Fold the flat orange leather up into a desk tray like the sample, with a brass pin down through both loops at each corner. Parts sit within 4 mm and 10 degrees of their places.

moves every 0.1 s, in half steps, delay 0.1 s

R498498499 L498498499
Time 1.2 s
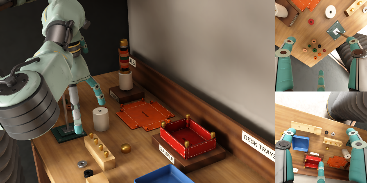C526 R454609448500600500479500598142t500418647i571541647m429541647e446568381 L432610551500600500521500402142t500582647i571459647m429459647e392561607

B502496501
B507484504
B513469509
B519457513
B522450514
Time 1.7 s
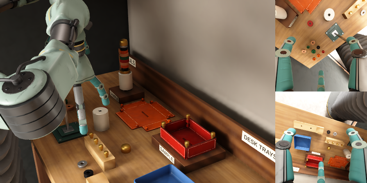C526 R463609440500600500476500597142t500418647i571541647m429541647e454569373 L439610542500600500524500403142t500582647i571459647m429459647e397561598

B522449514
B519454512
B514466509
B508482505
R487492513 L487498513
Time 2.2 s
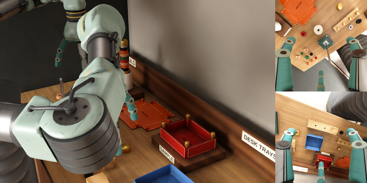C526 R477610426500600501473499596142t500418647i571541647m429541647e472568360 L449610527499600501527501404142t500582647i571459647m429459647e404561583

hold
hold
hold
hold
hold
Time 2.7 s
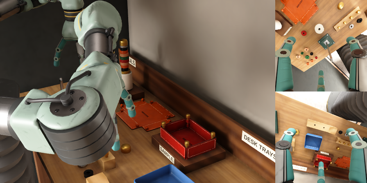C526 R476609428500600500473500596142t500418647i571541647m429541647e471568360 L448610529500600500527500404142t500582647i571459647m429459647e404561583

hold
hold
hold
hold
hold
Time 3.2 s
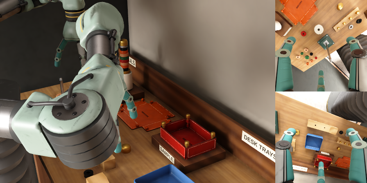C526 R476609428500600500473500596142t500418647i571541647m429541647e472568360 L448610529500600500527500404142t500582647i571459647m429459647e404561583

hold
Lt500502499i502499499m498499499
Lt500510495i509495495m491495495
Lt500519488i517490489m483490489
Lt500523483i521488484m479488484
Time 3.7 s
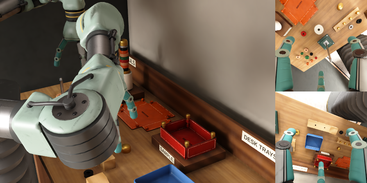C526 R476609428500600500473500596142t500418647i571541647m429541647e472568360 L448610529500600500527500404142t500591642i578455643m422455643e404561583

Lt500519485i517490486m483490486
hold
Lt500504496
Li502499498m498499498
Rt500501500i499500500m501500500 Lt500499500i499500500m501500500
R495500506500498500500t500509500i492496500m508496500 L504498501502496501500t500490508i491505506m509505506
